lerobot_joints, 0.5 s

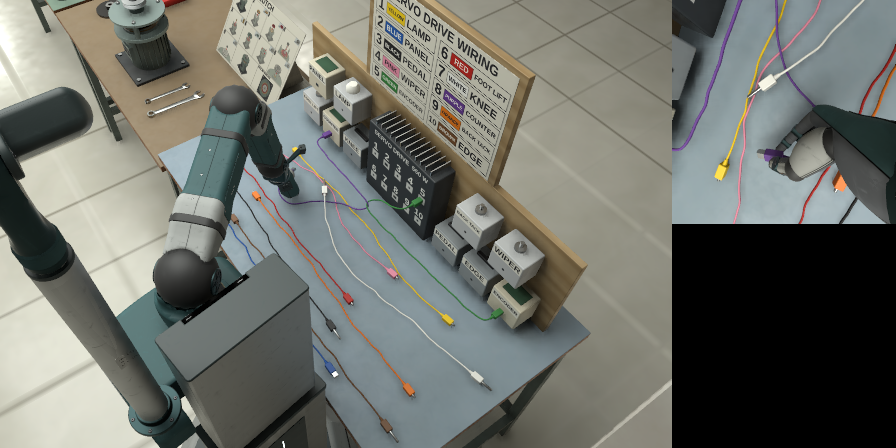R joints 55 66 94 -6 151, 416 -500 835, 71 -50 -50, -53 9 -84, 2, tips 15 34 124, 16 57 125, 6 45 63. Torso joints 766. Base. Camera -527 183 2158, 44 -40 -80, -68 -73 0
{"j1.pos": 54.9, "j2.pos": 66.2, "j3.pos": 94.1, "j4.pos": -5.6, "j5.pos": 151.2, "grip.pos": 3, "thumb_x.pos": 15.5, "thumb_y.pos": 33.6, "thumb_z.pos": 123.7, "index_x.pos": 16.0, "index_y.pos": 57.1, "index_z.pos": 125.2, "middle_x.pos": 6.3, "middle_y.pos": 45.0, "middle_z.pos": 62.7, "t1.pos": 766.4, "forward.pos": 0.0, "left.pos": 0.0, "turn_left.pos": 0.0}

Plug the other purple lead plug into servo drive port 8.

{"j1.pos": 54.8, "j2.pos": 68.4, "j3.pos": 91.7, "j4.pos": -4.2, "j5.pos": 155.1, "grip.pos": 0, "thumb_x.pos": 16.5, "thumb_y.pos": 39.0, "thumb_z.pos": 122.6, "index_x.pos": 17.0, "index_y.pos": 51.6, "index_z.pos": 124.0, "middle_x.pos": 6.2, "middle_y.pos": 45.2, "middle_z.pos": 63.4, "t1.pos": 766.4, "forward.pos": 0.0, "left.pos": 0.0, "turn_left.pos": 0.0}
